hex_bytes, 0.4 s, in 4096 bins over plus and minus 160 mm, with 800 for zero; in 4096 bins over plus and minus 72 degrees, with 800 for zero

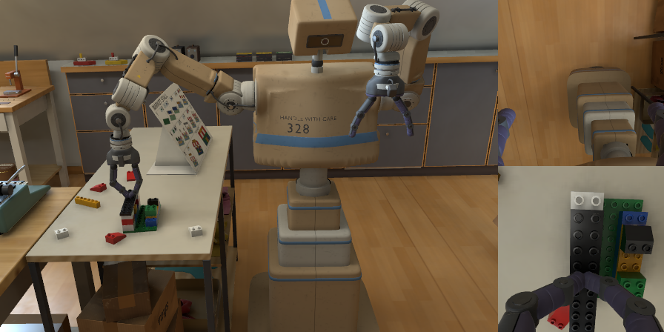R -375 577 1229, -1 100 -1, 100 1 9, 0, tips 0 -3 144, 0 7 146. L 332 373 1133, 0 100 0, -100 0 3, 126, tips 0 75 146, 0 -74 147. Base. Camera 666, -1 38 93, 100 3 0

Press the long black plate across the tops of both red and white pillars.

80081484A800800800FFF8008008008008008007FA7F2803800800800000800800800800800800800800800
